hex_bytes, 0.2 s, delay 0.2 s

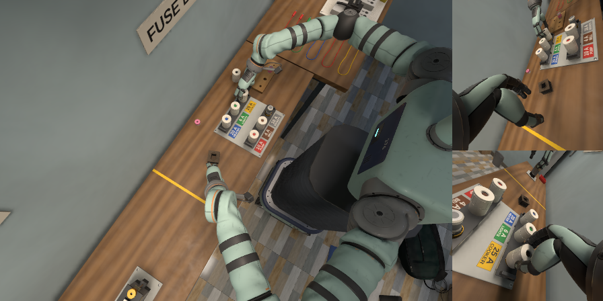R 88 780 487, 1 100 1, -72 1 -69, 28, tips 12 18 104, 18 58 105, 3 59 105. L -20 708 123, 0 100 0, 33 0 -95, 46, tips 13 -10 104, 18 -69 105, 4 -69 105. Base. Camera 860, 2 95 30, 100 -2 0

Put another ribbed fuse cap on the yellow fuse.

7FB8107F97FB818D56D698008008008008008008008008008008008008008008006D9800800800800800800800800800800800800
